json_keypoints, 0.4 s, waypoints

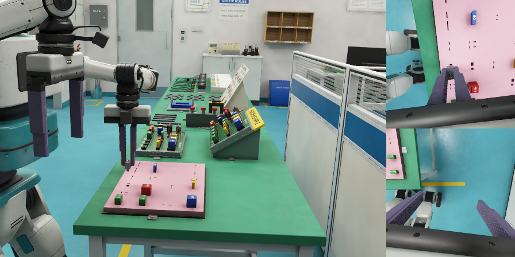R 360 -301 1061, 0 0 -100, 0 -100 0, 128. L 352 103 890, 0 0 -100, 97 22 0, 15. Base. Camera 753 -1013 1280, -18 96 -24, 98 19 3
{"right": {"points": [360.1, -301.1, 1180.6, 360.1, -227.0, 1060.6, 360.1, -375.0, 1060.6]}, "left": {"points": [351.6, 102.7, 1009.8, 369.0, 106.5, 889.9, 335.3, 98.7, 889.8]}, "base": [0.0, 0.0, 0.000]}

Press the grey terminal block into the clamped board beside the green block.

{"right": {"points": [360.0, -300.8, 1180.8, 360.0, -226.7, 1060.8, 360.0, -374.7, 1060.8]}, "left": {"points": [337.9, 191.5, 1032.3, 344.3, 198.8, 912.3, 330.9, 183.9, 912.4]}}
